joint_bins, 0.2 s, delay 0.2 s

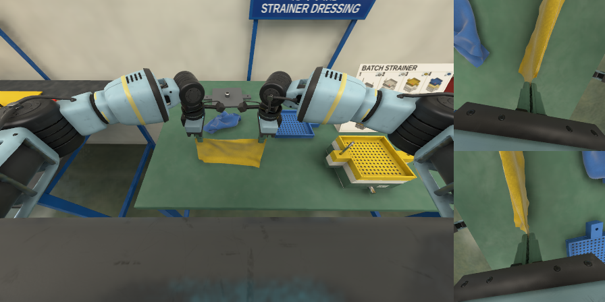R joints 103 29 -93 90 -95 84 -27, 521 -131 129, 0 0 -100, 100 -3 0, 2. L joints 100 24 -89 86 82 -87 -29, 526 101 128, 0 -1 -100, -100 2 0, 2. Torso joints 464. Base. Head 0 54. Camera 149 0 571, 58 0 -81, 0 -100 0

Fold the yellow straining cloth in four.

131 125 130 120 131 131 121 7 131 127 130 122 130 125 124 7 128 128 128 128 128 128
